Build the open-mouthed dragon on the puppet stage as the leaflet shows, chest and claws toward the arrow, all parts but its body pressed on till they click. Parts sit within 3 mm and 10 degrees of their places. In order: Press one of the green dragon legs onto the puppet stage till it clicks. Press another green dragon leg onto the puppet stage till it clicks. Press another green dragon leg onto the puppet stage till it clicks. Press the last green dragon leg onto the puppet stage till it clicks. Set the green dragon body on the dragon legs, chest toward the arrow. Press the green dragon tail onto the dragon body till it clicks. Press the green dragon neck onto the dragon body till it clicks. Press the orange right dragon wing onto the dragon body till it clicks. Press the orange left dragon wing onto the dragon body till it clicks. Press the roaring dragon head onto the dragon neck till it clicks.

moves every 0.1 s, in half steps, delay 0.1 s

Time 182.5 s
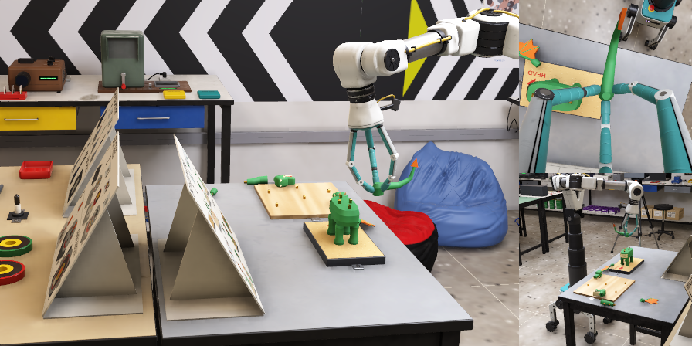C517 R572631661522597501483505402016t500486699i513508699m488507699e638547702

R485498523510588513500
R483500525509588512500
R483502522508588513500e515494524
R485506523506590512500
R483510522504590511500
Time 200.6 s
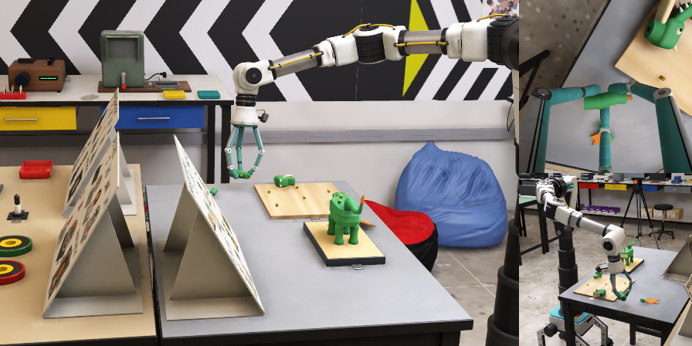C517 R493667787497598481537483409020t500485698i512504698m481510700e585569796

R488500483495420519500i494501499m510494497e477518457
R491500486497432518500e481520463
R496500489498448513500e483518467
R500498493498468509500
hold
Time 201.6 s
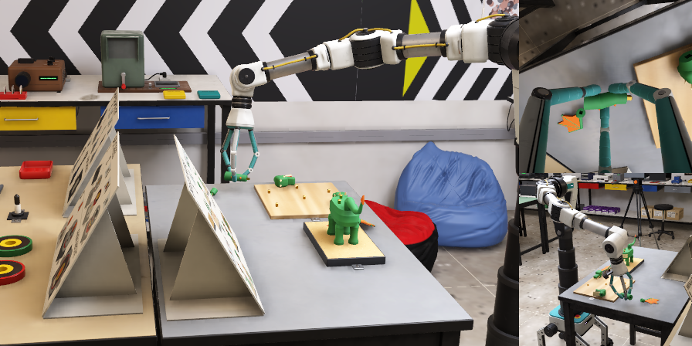C517 R490667784496597476575487436020t500485698i512505698m481510700e582571791

hold
R507494498i495499499m512496497
hold
hold
hold
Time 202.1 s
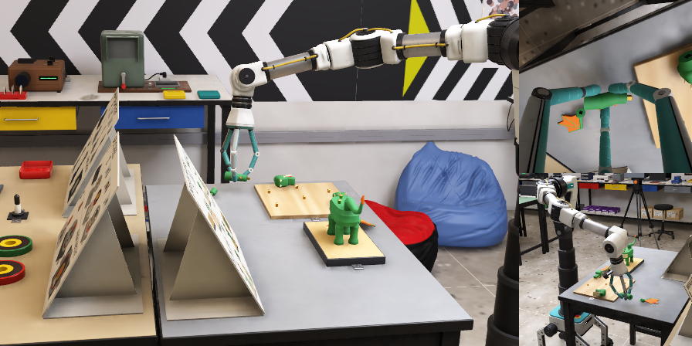C517 R490667784496597476575487436020t500485698i512504698m481510700e582571792

R507512498i493500498m510494496
R507530498
R507540498
R507538498
R506522495
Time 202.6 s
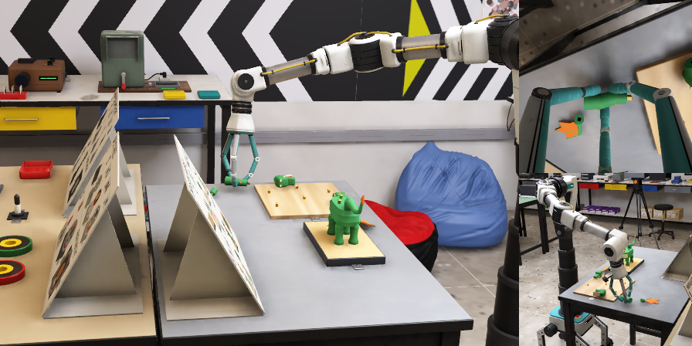C517 R490672785496597476575487436020t500485698i512504698m481510699e582573790

R507510498
Rm510494497
hold
hold
hold
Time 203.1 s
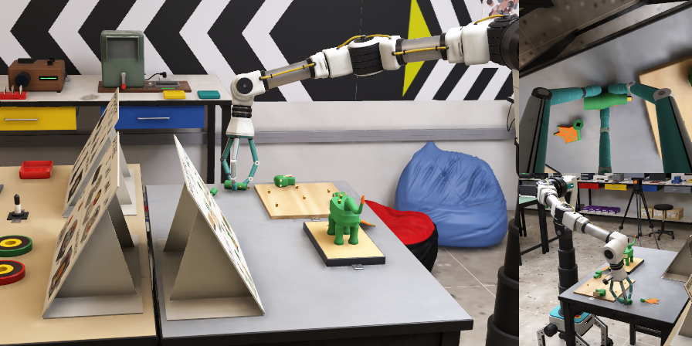C517 R490674785496597476575487435019t500486698i512505698m481510700e581575787

hold
Rt500501500i495500499m508495498
Ri498500500m503498500
Rt500499500i501500500m499500500
Rt500498500i501501500m499500499
Rt500497500i502501500m499501499
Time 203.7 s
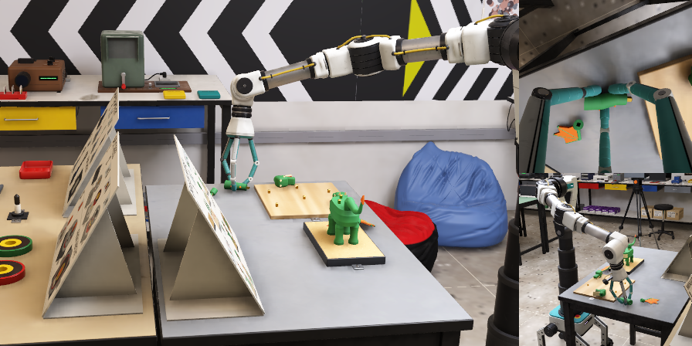C517 R490674785496597476575487435021t500486697i512505697m479511700e581575787

Rt500496500i503502500m499501499
Rt500491501i509505501m496503500
Rt500487502i513509502m496503500
Rt500485503i514510503m498502500
Rt500487503i512509503m501501500
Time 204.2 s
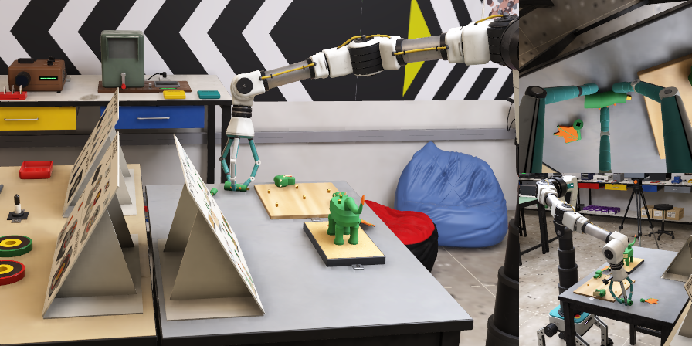C517 R490674785496597476575487435035t500479697i519510697m474514700e581575787

Rt500489503i510507503m502500500
Rt500493502i505503502
R507504498t500502500i495496499m506496498
Rt500506499i491494498m508495498
R507502498m507496498
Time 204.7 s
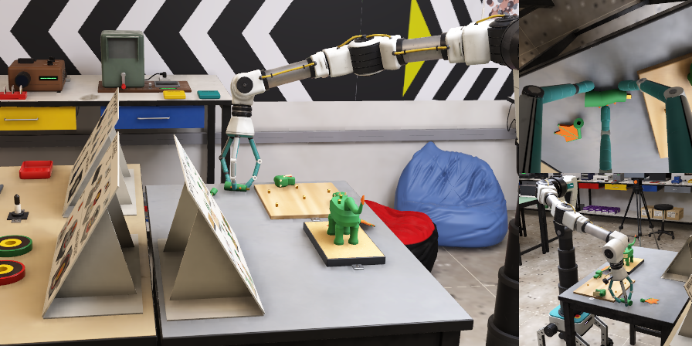C517 R490674785496597476575488435038t500474699i522514699m479512698e581575787

R510488500t500498501i504502501m496502501
R510472503t500495502i507504502m495503502
R510456507t500494502i507504502m495503502
R508446509t500498501i502501501m498501501
R510456507t500501500
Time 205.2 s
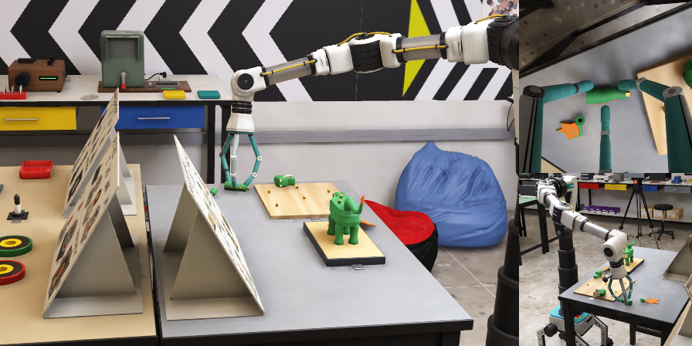C517 R490670786496597476575487435043t500472700i524514700m476514700e582574790

Ri499499500m501500500
hold
R505492496
hold
hold
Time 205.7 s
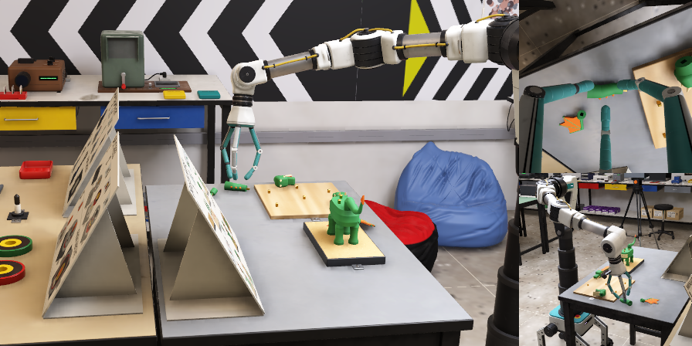C517 R490666787496597476575487435041t500473700i524513700m477514700e583571793

hold
R510490497504494508500t500499500i500501500m499500500
R515484494507486518500e537478561
R523476493513476530500
R530474490517468541500
R535480487522462547500
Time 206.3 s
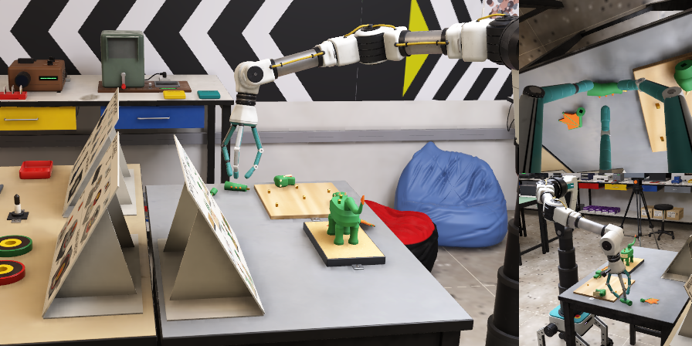C517 R491665787490597479580495440043t500472700i524514700m476514700e588568801

R538486483524458554500
R540492480530454556500
R541496479535454557500
R540498477537454553500
R538500476538458552500
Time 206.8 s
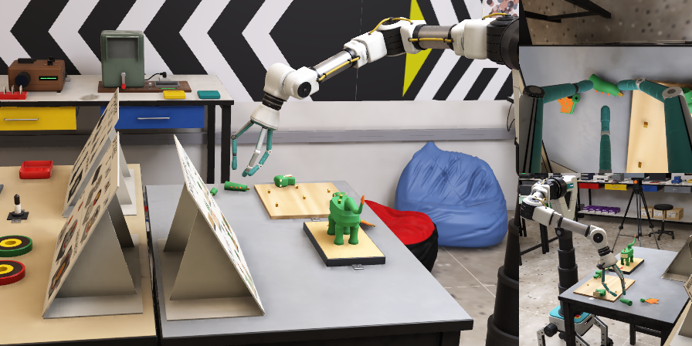C517 R495662786461592492588535467043t500472700i524514700m476514700e607565821

R531500479535464544500
R526500482528472536500
R517498488517482523500
R510498493510490513500
hold
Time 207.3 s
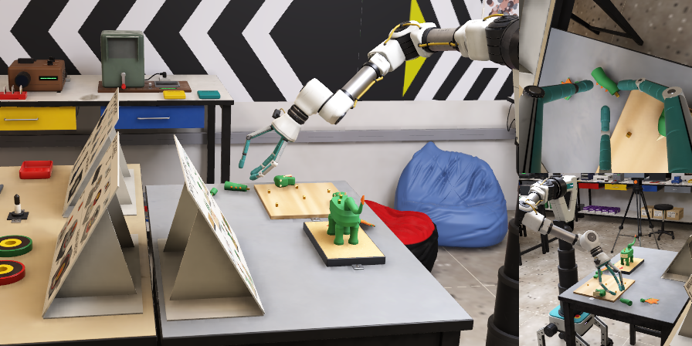C517 R500662783438578499578562498043t500472700i524514700m476514700e617569827

hold
hold
hold
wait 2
R500498500
R498498499
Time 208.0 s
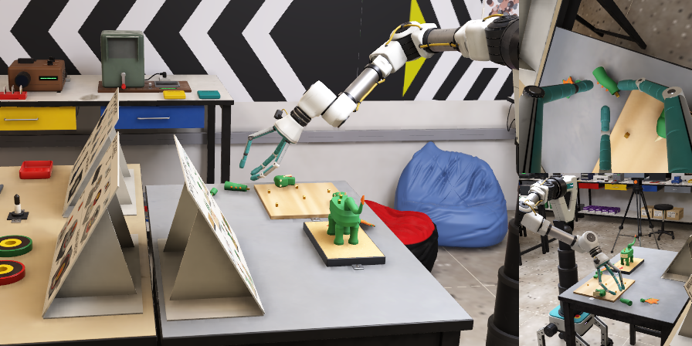C517 R500662783436577500577564501043t500472700i524514700m476514700e618569827

hold
hold
hold
R491512498t500502500i499499500m502499500
R478528499500502500500t500504499i496497499m505497499
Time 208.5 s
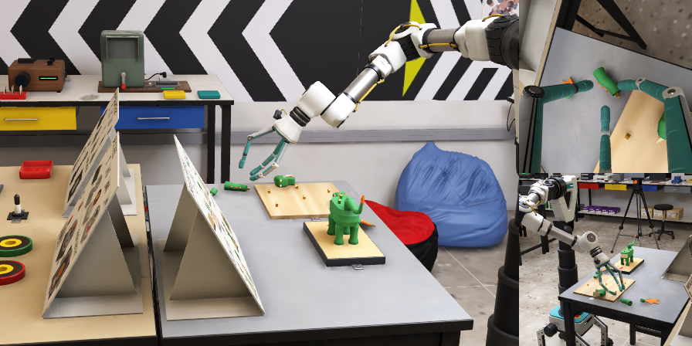C517 R499662783436577500577564501043t500472700i524514700m476514700e617569827

R466542499500504500500t500512497i486491496m515492496
R463546499t500504499i496497499m504498499
R467542497t500498501i503502501m497502501
R474532498t500498502i502501502m498501502
R484520498t500503501i498499501m502498501
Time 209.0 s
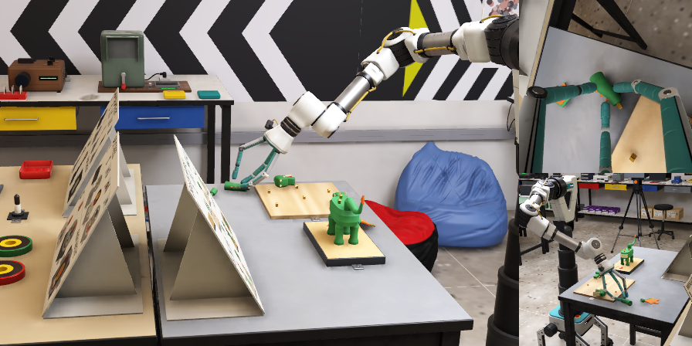C517 R492671783436577500577564499032t500477699i519511699m481511699e610574822

Rt500505500
R500502500t500506500i496498500m504498500
Rt500501500i496498500m505498500
R503502500t500506498i494496498m507496498
R501502498500502500500t500508497i491495497m510495496
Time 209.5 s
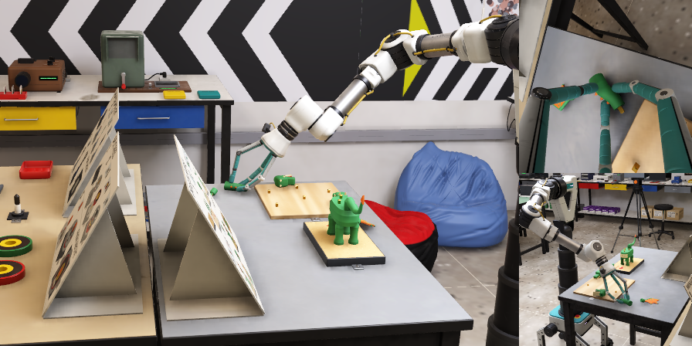C517 R491672783436577501577564499024t500480700i516509700m485508700e610575821

Rm509496496
R501500498
R503490500i491496497
R503480500
R503464500
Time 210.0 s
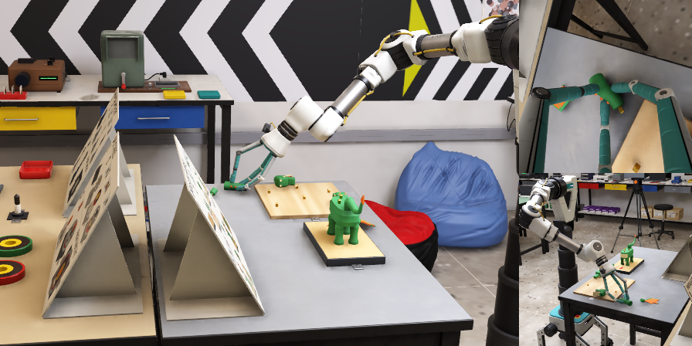C517 R491672783436577501577564499020t500484698i515508700m486507699e610575821

R502450497i488495496m511496497
R502444497t500503499i486495495m513495496
R502446497t500504499i484495494m515495495
R501460498t500505499i483495494m516495495
Rt500506498i482494493m518495494
